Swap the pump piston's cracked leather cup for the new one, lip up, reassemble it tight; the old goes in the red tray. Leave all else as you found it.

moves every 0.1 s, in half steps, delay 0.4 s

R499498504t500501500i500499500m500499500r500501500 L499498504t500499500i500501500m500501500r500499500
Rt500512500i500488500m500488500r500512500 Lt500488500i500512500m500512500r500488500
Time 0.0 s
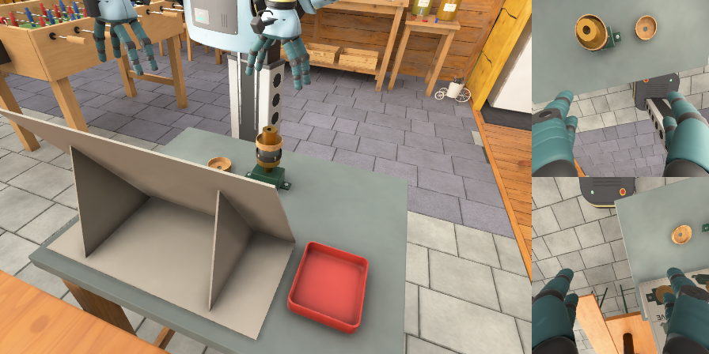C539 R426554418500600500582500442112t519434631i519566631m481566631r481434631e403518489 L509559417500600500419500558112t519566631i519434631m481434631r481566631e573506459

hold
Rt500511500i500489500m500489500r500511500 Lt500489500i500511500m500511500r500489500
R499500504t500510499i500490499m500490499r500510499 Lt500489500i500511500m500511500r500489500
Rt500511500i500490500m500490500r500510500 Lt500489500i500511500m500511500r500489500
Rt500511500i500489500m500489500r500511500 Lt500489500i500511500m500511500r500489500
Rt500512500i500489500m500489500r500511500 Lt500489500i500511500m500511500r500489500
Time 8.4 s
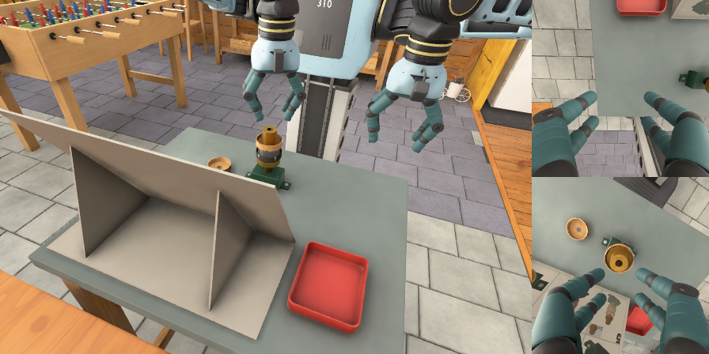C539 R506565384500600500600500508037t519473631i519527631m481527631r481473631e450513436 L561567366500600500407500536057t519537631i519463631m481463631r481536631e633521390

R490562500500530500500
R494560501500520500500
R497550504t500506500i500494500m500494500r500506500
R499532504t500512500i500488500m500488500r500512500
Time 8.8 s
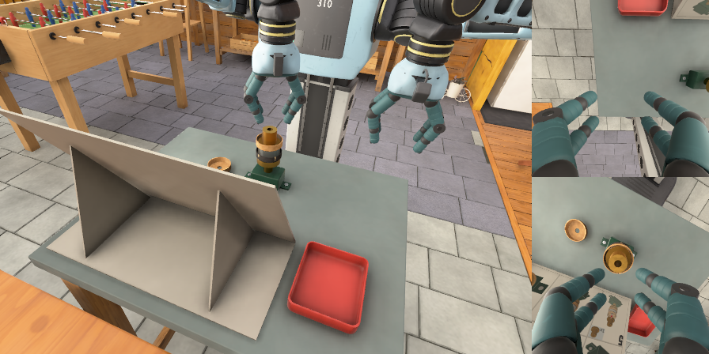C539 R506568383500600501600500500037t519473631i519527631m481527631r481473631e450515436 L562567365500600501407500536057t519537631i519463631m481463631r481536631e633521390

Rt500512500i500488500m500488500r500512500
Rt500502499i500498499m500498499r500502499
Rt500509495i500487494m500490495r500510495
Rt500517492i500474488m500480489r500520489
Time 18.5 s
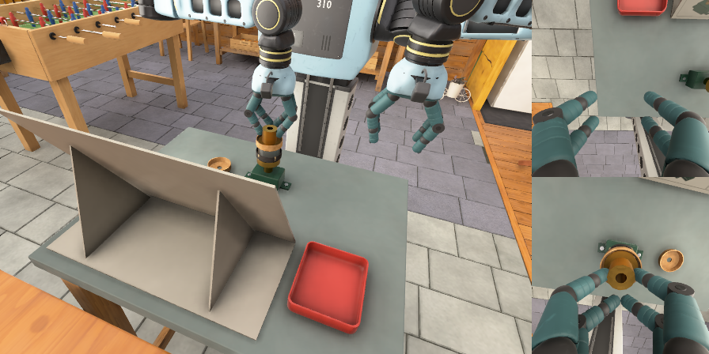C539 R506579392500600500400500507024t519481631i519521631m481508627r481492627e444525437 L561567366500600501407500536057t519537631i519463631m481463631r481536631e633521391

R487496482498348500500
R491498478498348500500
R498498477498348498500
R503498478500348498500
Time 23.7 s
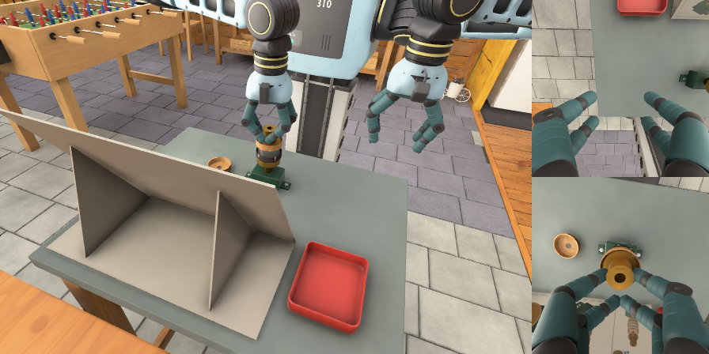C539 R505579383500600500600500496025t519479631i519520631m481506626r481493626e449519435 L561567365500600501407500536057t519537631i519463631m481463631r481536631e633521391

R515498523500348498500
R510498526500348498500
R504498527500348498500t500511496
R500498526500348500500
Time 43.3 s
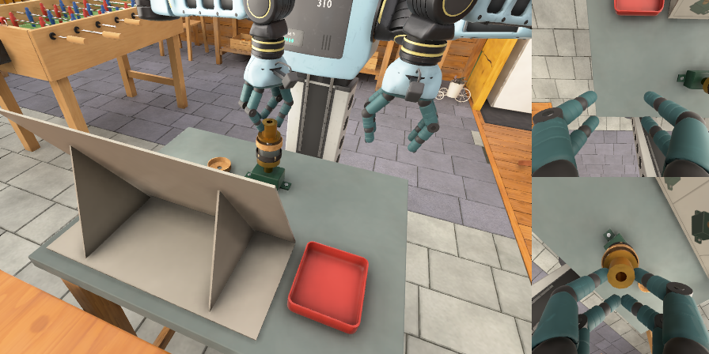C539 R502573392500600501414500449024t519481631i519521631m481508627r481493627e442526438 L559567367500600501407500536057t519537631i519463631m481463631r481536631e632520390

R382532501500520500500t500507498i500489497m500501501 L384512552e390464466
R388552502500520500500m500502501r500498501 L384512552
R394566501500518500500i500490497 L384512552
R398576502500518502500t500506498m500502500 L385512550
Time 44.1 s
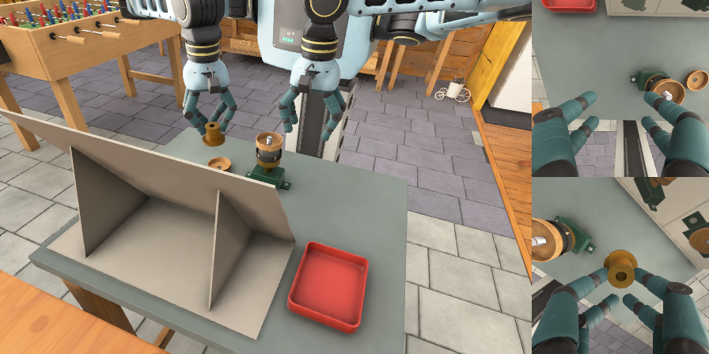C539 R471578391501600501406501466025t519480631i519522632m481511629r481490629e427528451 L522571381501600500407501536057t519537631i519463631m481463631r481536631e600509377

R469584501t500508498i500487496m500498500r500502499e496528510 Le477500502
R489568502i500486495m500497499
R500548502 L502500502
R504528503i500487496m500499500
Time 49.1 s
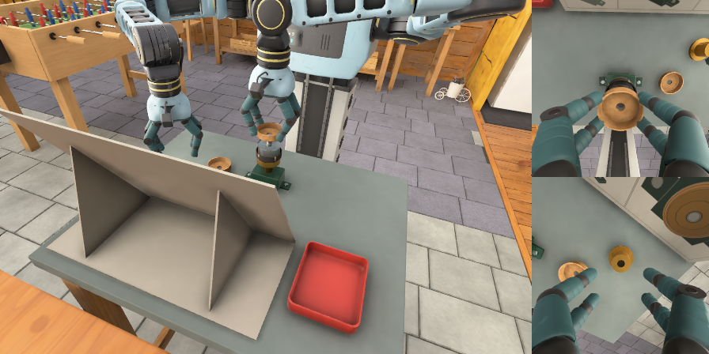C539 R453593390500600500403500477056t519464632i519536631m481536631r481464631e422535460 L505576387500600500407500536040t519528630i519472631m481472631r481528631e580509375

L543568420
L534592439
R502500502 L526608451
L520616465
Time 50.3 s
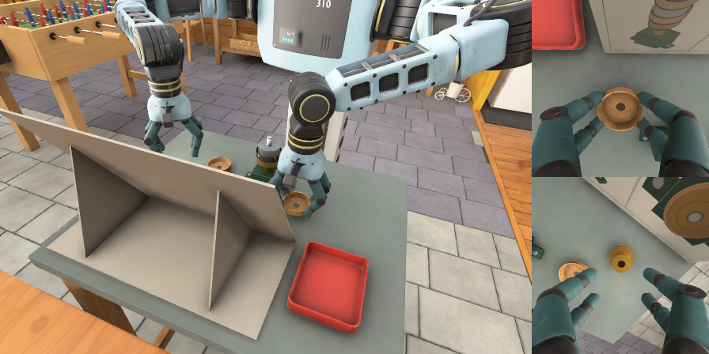C539 R454593390500600500403500477056t519464632i519536631m481536631r481464631e422535460 L520606360500600500407500537040t519528630i519472631m481472631r481528631e591526371

hold
Lt500491498i500516496m500516496r500483496
Lt500497500i500506499m500506499r500494499
Lt500501500i500499500m500499500r500501500
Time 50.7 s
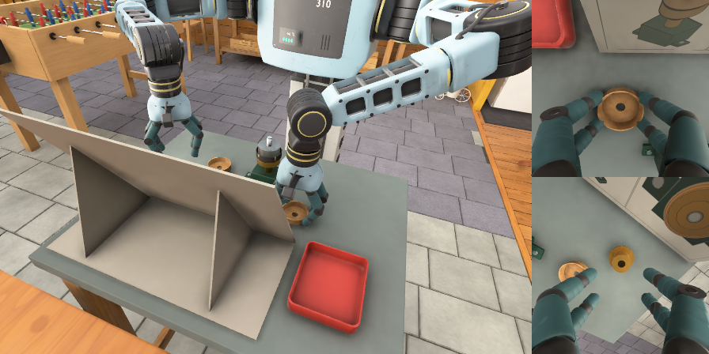C539 R453593390500600500403500477056t519464632i519536631m481536631r481464631e422535460 L519610360500600500407500537040t519528630i519472631m481472631r481528631e590527371

Lt500503500i500497500m500497500r500503500
Lt500505500i500495500m500495500r500505500
L502496502t500507500i500492500m500492500r500507500
L502476502e498482502
L502448502t500499500i500501500m500501500r500499500e506474503
L499416506t500493500i500510499m500510499r500490499e509462506
L496392512t500495500i500504500m500504500r500496500e511456508
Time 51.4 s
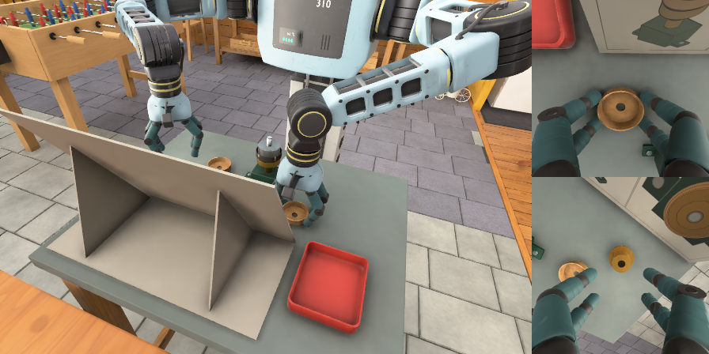C539 R453593390500600500403500477056t519464632i519536631m481536631r481464631e422535460 L519610360500600500407500537048t519533631i519468631m481468631r481532631e590527371

L490380523t500493499i500511498m500511498r500489498
L484376536t500501500i500498500m500498500r500502500
L475386553
L467398570
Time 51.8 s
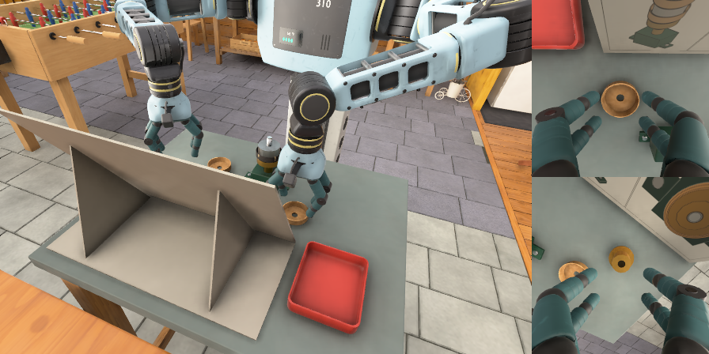C539 R453593390500600501403500477056t519464632i519536631m481536631r481464631e422535460 L519601360499600500407500537047t519532631i519469631m481469631r481531631e592523372

L458428588i500498501
L449458603
L451492604e438478508
L457516590
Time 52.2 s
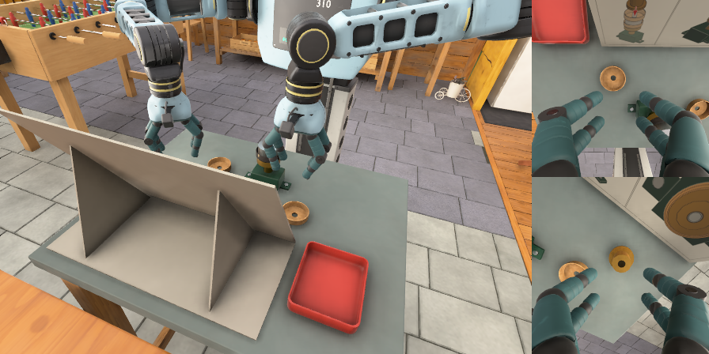C539 R454593390500600501403500477056t519464632i519536631m481536631r481464631e422535460 L516581366499600499407499537045t519531631i519470630m481470630r481530630e592515374

L472544560
L487562532
L498568512
L501558504t500494501i500506500m500505501r500495501
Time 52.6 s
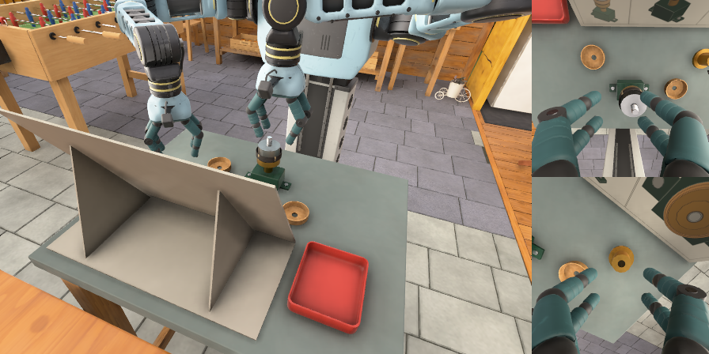C539 R453593390500600500403500477056t519464632i519536631m481536631r481464631e422535460 L507575384500600499407500537047t519532631i519469631m481469631r481531631e582509375

L502538502t500488501i500512500m500511501r500489501
Lt500488500m500512500r500488500
Lt500496499i500507499m500506499r500494499
L502500500500498500500t500491496i500516495m500515495r500486495
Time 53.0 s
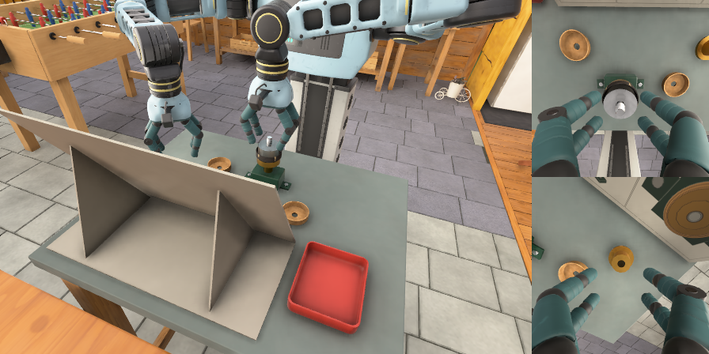C539 R453593390500600500403500477056t519464632i519536631m481536631r481464631e422535460 L505585388500600500407500537045t519531631i519469631m481469631r481531631e578512374

Lt500485493i500526489m500524490r500476490
Lt500487495i500521492m500519493r500481493
Lt499487496i500523491m500522492r500478492
Lt499487496i500524491r500478492
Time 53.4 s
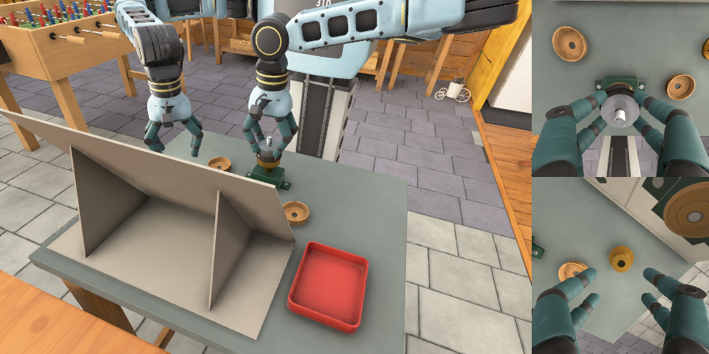C539 R453593390500600500403500477056t519464632i519536631m481536631r481464631e422535460 L505588388500600500407500537031t519523631i519476632m481476631r481524631e578513374

Lm500523492
L502488502t500486496
L502470502
L502450502t500485495i500525489m500524490r500476491
L502438502t500483494i500528487m500527488r500473489
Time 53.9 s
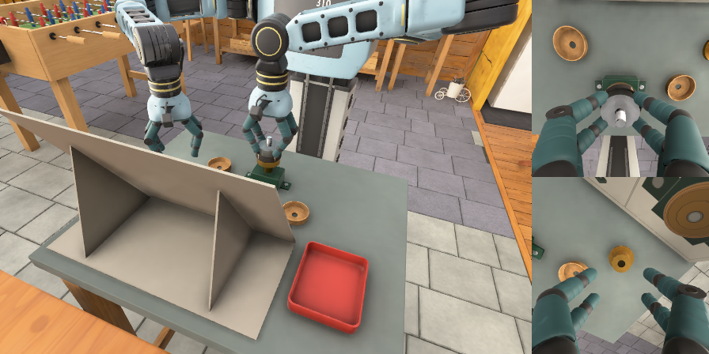C539 R453593390500600500403500477056t519464632i519536631m481536631r481464631e422535460 L505588388500600500407500536028t519522630i519477631m481477631r481522630e578513374

L502432502t500481493i500531485m500530486r500470487
L502430500t499480492i500532484m500531485r500469485
L517438495
L541450484
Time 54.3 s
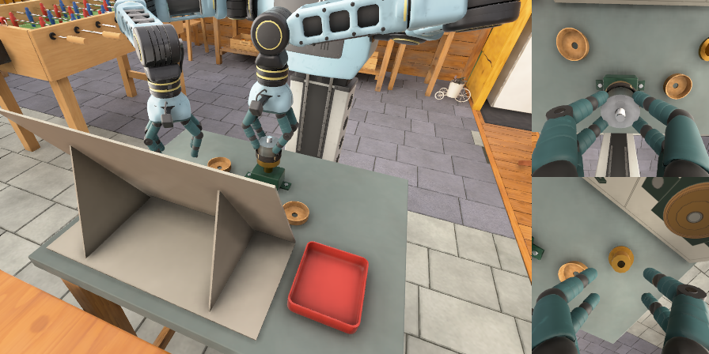C539 R453594390500600501403500477056t519464632i519536631m481536631r481464631e422535460 L505584388500600500407500536028t519522630i519478631m481478631r481523631e579512374

L569470473e571492501
L593488462e595504501
L602516460500502500500e601518502
L597548461e589532502
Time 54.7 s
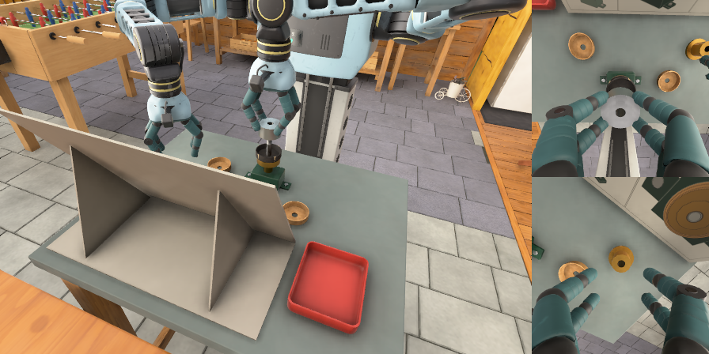C539 R453593390500600500403500477056t519464632i519536631m481536631r481464631e422535460 L506573387500600500407500536028t519522630i519478631m481478631r481522630e581508376

L578578468
L558600477
L541614486
L530618491
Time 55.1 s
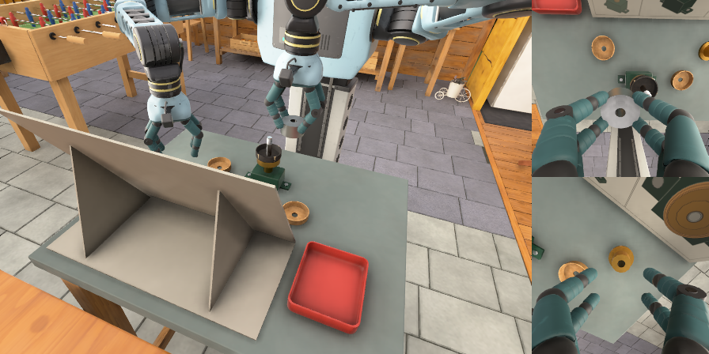C539 R454593390500600500403500477056t519464632i519536631m481536631r481464631e422535460 L521571381499600500407499537028t519522630i519478631m481478631r481522630e599510376

L521610497
L512594500e491536491
L506572503e485526492
L501550504e487518494
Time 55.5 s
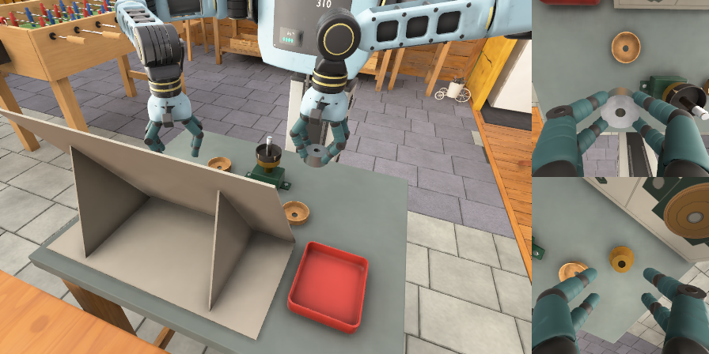C539 R454593390500600500403500477056t519464632i519536631m481536631r481464631e422535460 L531589377500600500407500537028t519522630i519478631m481478631r481522630e606518375

L499530504e488510496
hold
hold
hold
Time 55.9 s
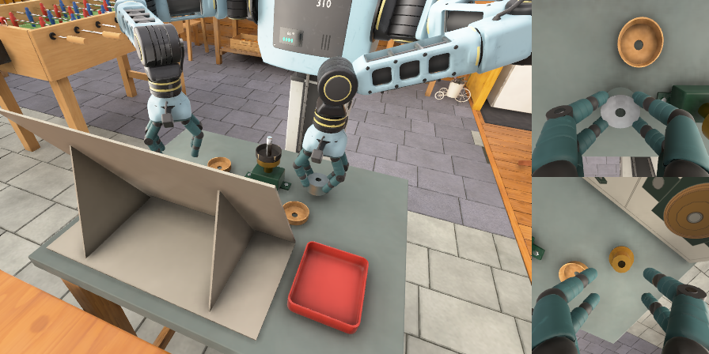C539 R454593390500600500403500477056t519464632i519536631m481536631r481464631e422535460 L533603376500600500407500537028t519522630i519478631m481478631r481522630e605523374

L500500500t500485495i500525489m500524490r500476490
Lt500495499i500509498m500509498r500491498
Lt500501500i500499500m500499500r500501500
Lt500503500i500497500m500497500r500503500
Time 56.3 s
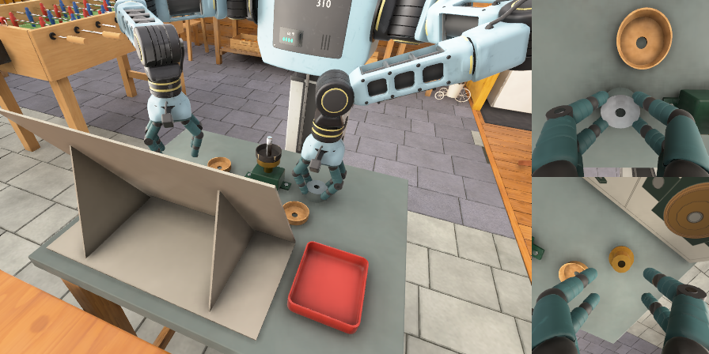C539 R454593390500600500403500477056t519464632i519536631m481536631r481464631e422535460 L532607376500600500407500537028t519522630i519478631m481478631r481522630e604524374

Lt500505500i500495500m500495500r500505500
L502496502t500502500i500498500m500498500r500501500
L502474502t500508500i500492500m500492500r500508500
L499446504t500509500i500490500m500490500r500509500
L495412505r500509500
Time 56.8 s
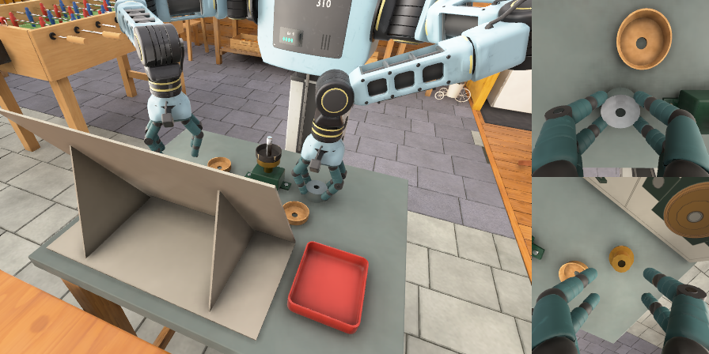C539 R454593390500600500403500477056t519464632i519536631m481536631r481464631e422535460 L532607376500600500407500537032t519524630i519476631m481476631r481525631e603524374

L487390508t500505500
L476376512
L463376518e475448506
L441392529e445446503
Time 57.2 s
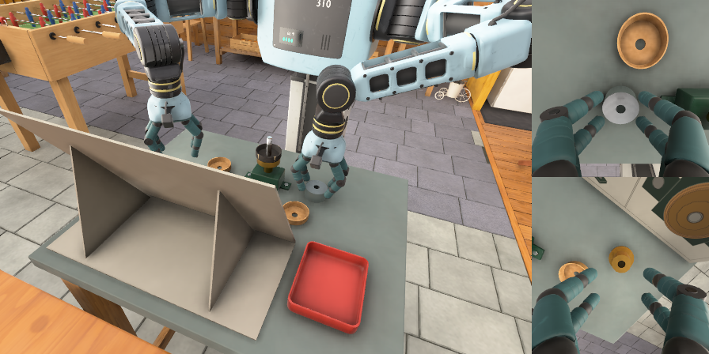C539 R454593390500600501403500477056t519464632i519536631m481536631r481464631e422535460 L532602376500600500407500537049t519533630i519468631m481468631r481532631e605521374

L419416540e417450501
L397448546
L391478549
L410514542
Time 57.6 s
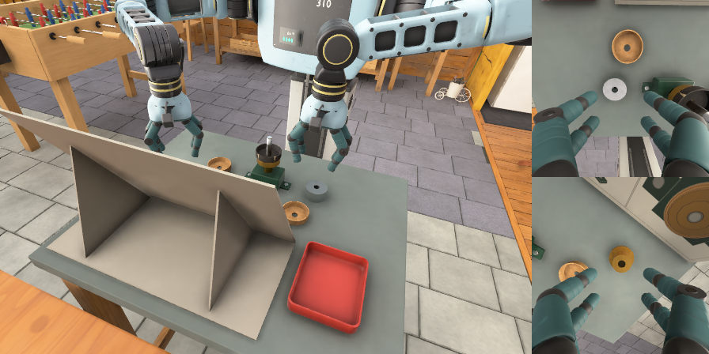C539 R454593390500600501403500477056t519464632i519536631m481536631r481464631e422535460 L528582378499600499407500537056t519536630i519464631m481464631r481536631e602513376

L438544531
L469566517
L489576508
L500574502
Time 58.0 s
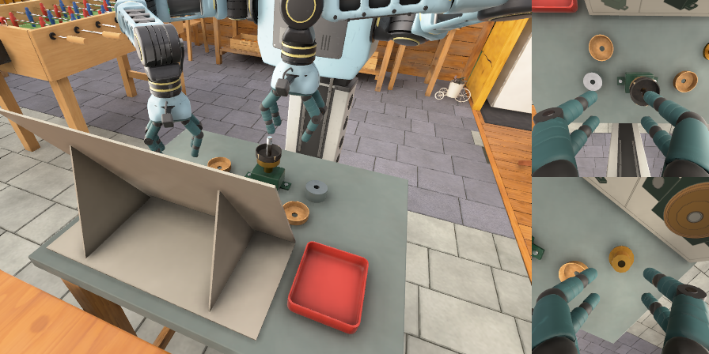C539 R453593390500600500403500477056t519464632i519536631m481536631r481464631e422535460 L513574384500600500407501537056t519536630i519464631m481464631r481536631e589508375

L502562502t500494500i500505500m500506500r500495500
L502540502t500490500m500510500
L502520502t500495500i500505500m500505500
Lt500496500i500505500m500505500r500495500
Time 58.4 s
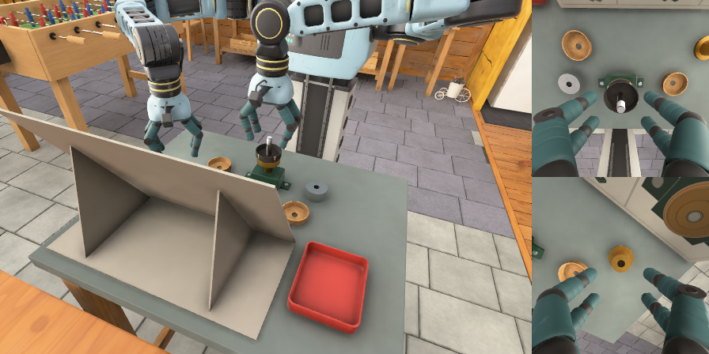C539 R453593390500600500403500477056t519464632i519536631m481536631r481464631e422535460 L505584388501600500407501537056t519536630i519464631m481464631r481536631e578513374

L502500500500498500500t500501500i500505500m500499500r500495500
L502500500i500505500
Lt500496500i500506499m500507499r500494499
Lt500487497i500519495m500521495r500481495
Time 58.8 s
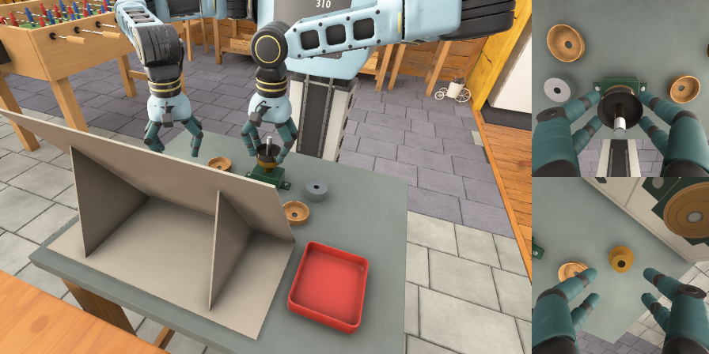C539 R453593390500600500403500477056t519464632i519536631m481536631r481464631e422535460 L505591388500600500407500537045t519529631i519468631m481470631r481532631e577516374

Lt500479494i500531489m500533489r500469489
L502488502t499479494i500532488m500532488r500468488
L502468502t499482495i500528490m500528490r500471490
L502450502t499484495i500525491m500525491r500475491e507476505
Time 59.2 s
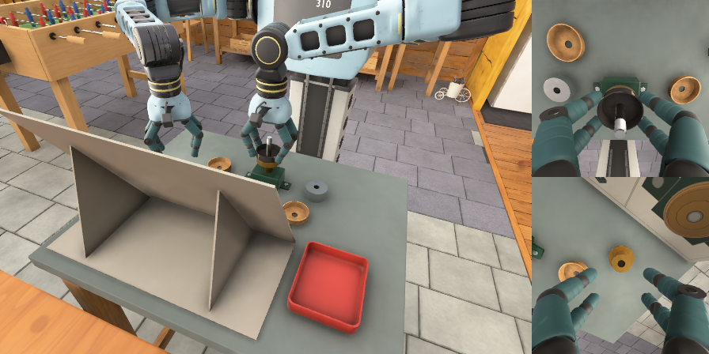C539 R453593390500600500403500477056t519464632i519536631m481536631r481464631e422535460 L505591388500600500407500536042t519529631i519471631m481470631r481530631e577516374

L502438502t499486496i500523492m500523492r500477492e507470507
L502434502t499487497i500522493m500522493r500478494
L502432500i500521494m500521494r500479494
R511500506 L508438487t500488497i500520494r500480494
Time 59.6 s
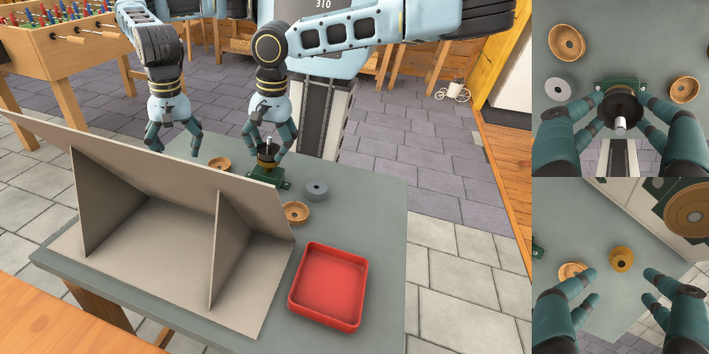C539 R453593390500600500403500477056t519464632i519536631m481536631r481464631e422535460 L505588388500600500407500536039t519527630i519472631m481472631r481528631e578514374

R528500513 L519450467m500520494
R553502523 L536466439
R578506533 L550484413t499488497i500519494
R593512539 L561500396r500481494
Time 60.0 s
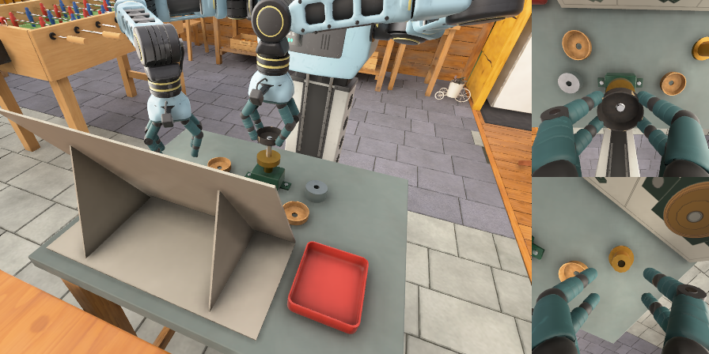C539 R453593390500600500403500477056t519464632i519536631m481536631r481464631e422535460 L505579388500600500407500536039t519528630i519472631m481472631r481528631e579510375

R595518539 L564514391
R578526535 L564526391r500480494e549520498
R549534524 L562536392e541526496
R524532514 L560542392e533526497
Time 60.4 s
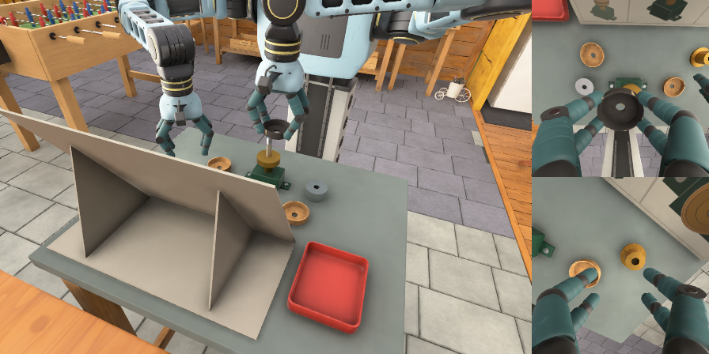C539 R462594394500600500403500477056t519464632i519536631m481536631r481464631e422536459 L511572377500600500407500536039t519528630i519472631m481472631r481528631e589510375

R509520506 L559546394
L559546394
L559548394498502500500
L555548393
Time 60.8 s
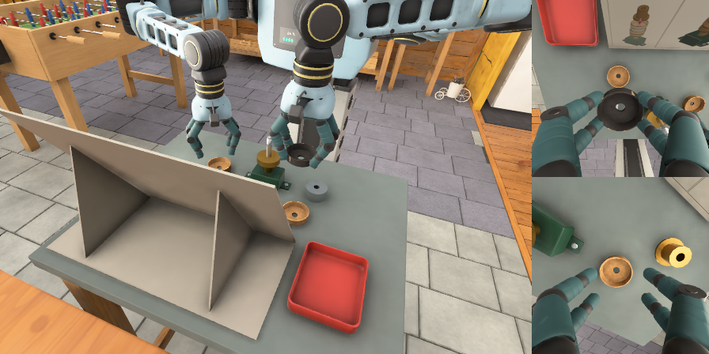C539 R474599399499600500403500477056t519464632i519536631m481536631r481464631e424538456 L522577358500600501407499536039t519528630i519472631m481472631r481528631e597514374

L546548392
L524548390
L495548394
L469542412
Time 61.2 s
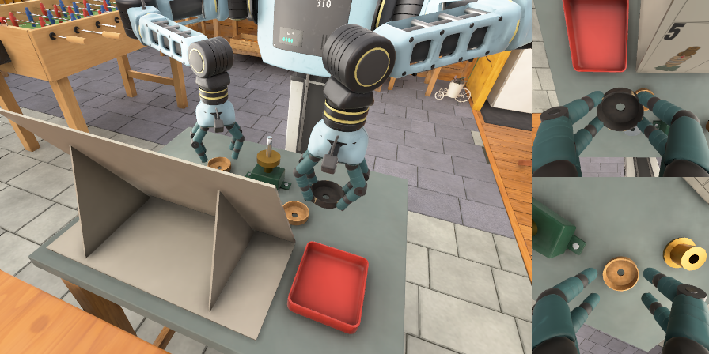C539 R475601400500600500403500477056t519464632i519536631m481536631r481464631e424539456 L531584342500600501407499536039t519528630i519472631m481472631r481528631e600518374

L456534444
L458522473
hold
hold
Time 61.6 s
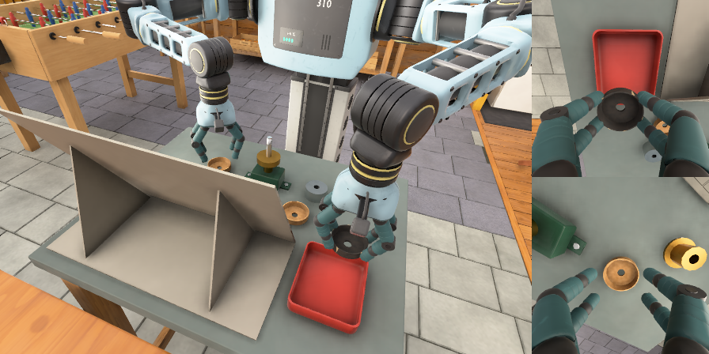C539 R475601400500600500403500477056t519464632i519536631m481536631r481464631e424539456 L536592323500600502407499537039t519528630i519472631m481472631r481528631e594524372

hold
hold
hold
hold
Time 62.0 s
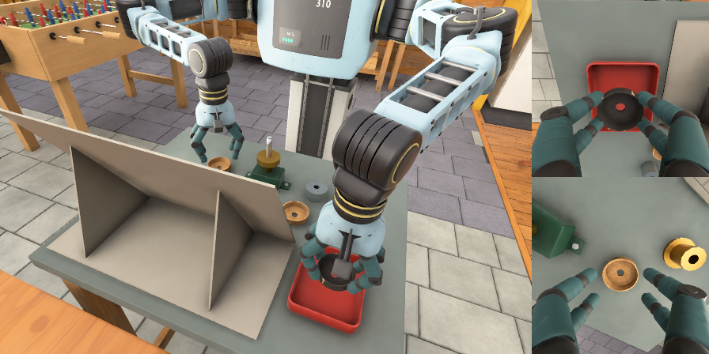C539 R475601399500600500403500477056t519464632i519536631m481536631r481464631e424539456 L530597316500600501407500537039t519528630i519472631m481472631r481528631e582529371

hold
L499498504
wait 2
R500518500 L500518502
R500536500 L500538502
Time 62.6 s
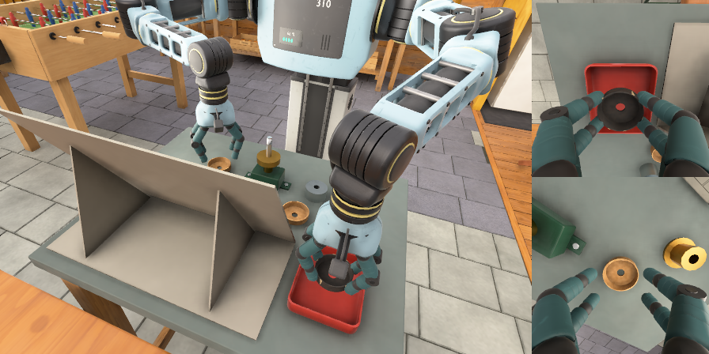C539 R475601400500600500403500477056t519464632i519536631m481536631r481464631e424539456 L529597316500600500407500537039t519528630i519472631m481472631r481528631e581529371

R502548500 L500554502
R500546500t500506500i500494500m500494500r500506500 L500554502
R500532502t500502500i500496500m500496500r500504500 L500544502
R502516502t500510498i500484498m500484498r500516498 L501534504
Rt500505500i500495500m500495500r500505500
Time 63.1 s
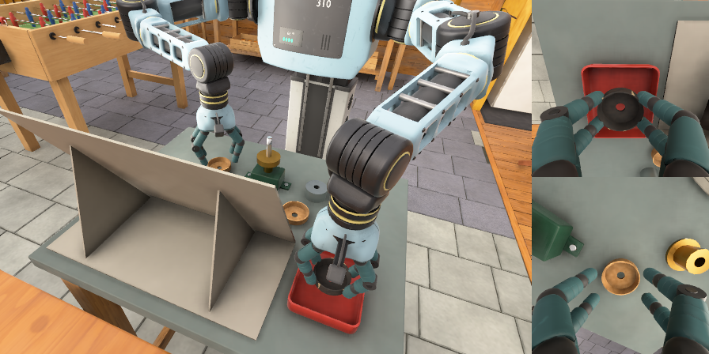C539 R475604399500600501403500477056t519464632i519536631m481536631r481464631e424540456 L529601315500600500407500537039t519528630i519472631m481472631r481528631e581531371

Rt500505500i500495500m500495500r500501500
Rt500505499i500491498m500492498r500509498
Rt500513496i500477493m500478494r500523494
R500500502t500520494i500469488m500469489r500532489
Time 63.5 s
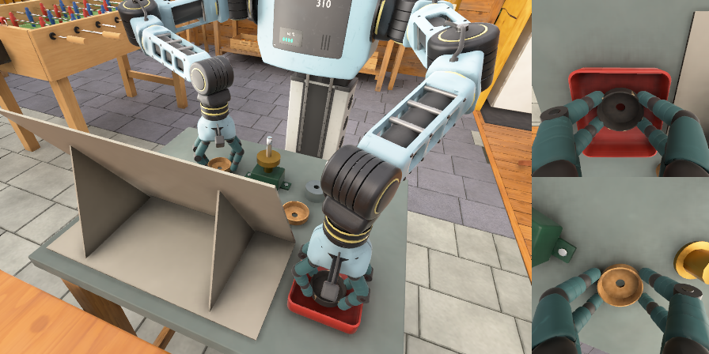C539 R475610399500600501403500477043t519470631i519529631m481529631r481470631e425542456 L529608315500600500407500537039t519528630i519472631m481472631r481528631e579535371

Rt499518495i500471490m500472491r500529490
Rt499515496i500474491m500475492r500526491
R500496502t499513497i500477493m500478493r500523493 Lt500491498i500515496m500515496r500485496
R500478502i500478493m500479493r500522493 Lt500497499i500505499m500505499r500495499
R502454502t499512497i500479494m500479494r500521494e498476498 Lt500501500i500499500m500499500r500501500
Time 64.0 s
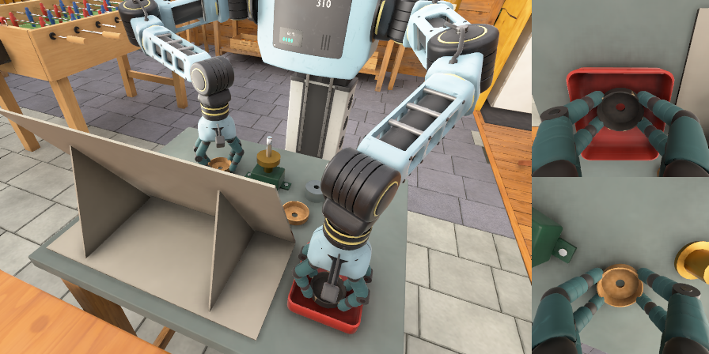C539 R475610399500600501403500477040t519472630i519528631m481528631r481472631e425543456 L529609315500600500407500537039t519528630i519472631m481472631r481528631e579535371

R504424501m500480494e499464496 Lt500503500i500497500m500497500r500503500
R511402496e502452490 Lt500505500i500495500m500495500r500505500
R524390492e509452481 Lt499506500i500494500m500494500r500506500
R536388488 L502496502t499501500i500499500m500499500r500501500
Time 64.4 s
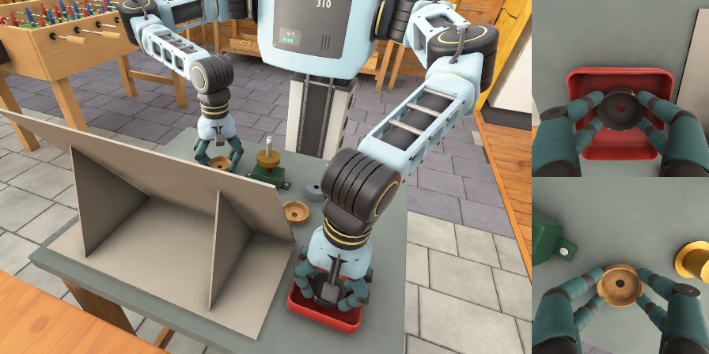C539 R475607399500600500403500477040t519472631i519528631m481528631r481472631e425541456 L529609315500600500407500537041t519529630i519471631m481471631r481529631e579535371

R551390482 L502480502t499499501m500501500r500498500
R560398477 L502462502i500502500
R578420470 L501438504m500502500
R592444466 L499426504
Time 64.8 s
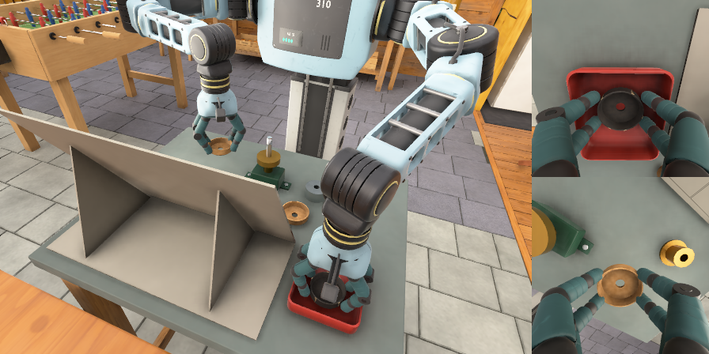C539 R478590398500600500403500477040t519472631i519528631m481528631r481472631e426533454 L529609315500600500407500537051t519534630i519466631m481466631r481534631e579535371

R601470461 L499430504
R599488463 L502444502
R577508472 L502466502
R549522484
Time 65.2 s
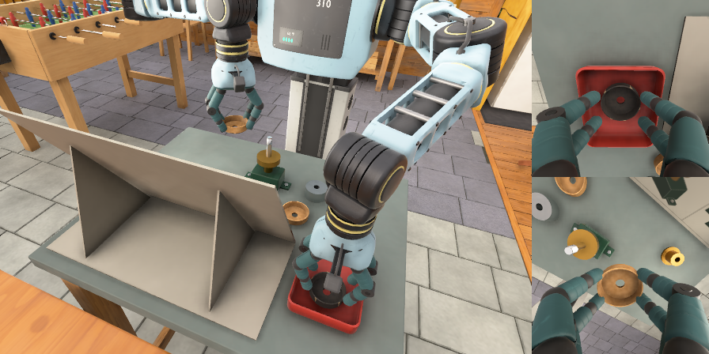C539 R488576394500600501403500477040t519472631i519528631m481528631r481472631e431528447 L529602315500600500407500537048t518532631i519468631m481468631r481532631e580533371

R523522494
L497496506
hold
hold
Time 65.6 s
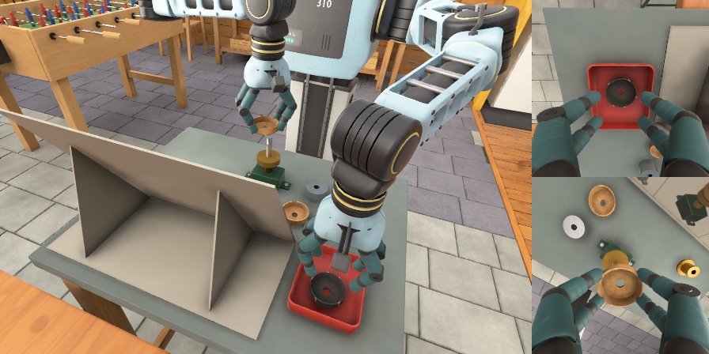C539 R504574388499600501403500477040t519472631i519528631m481528631r481472631e444526437 L529594315500600500407500537048t518532631i519468631m481468631r481532631e582528371

hold
hold
hold
R497500504
